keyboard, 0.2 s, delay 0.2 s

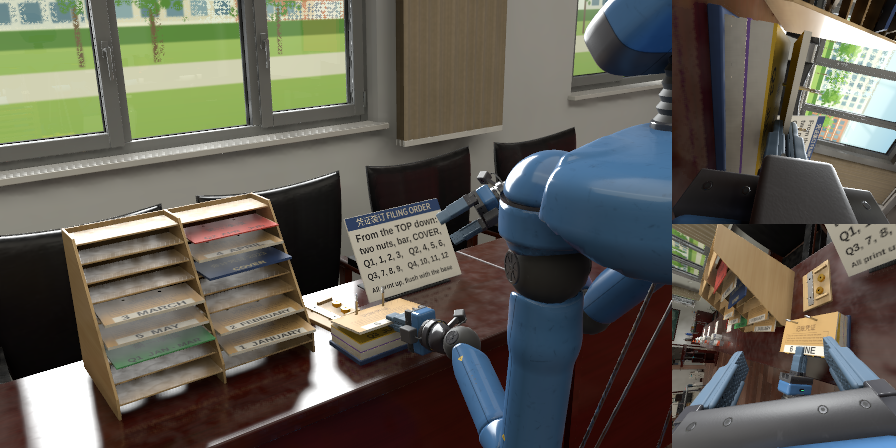R 250 478 1472, -86 51 0, 42 69 59, 94. L 111 673 1397, -55 13 82, -7 -99 11, 5. Base. Camera 1509, -1 30 95, 100 3 0

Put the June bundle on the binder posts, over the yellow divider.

L> z12
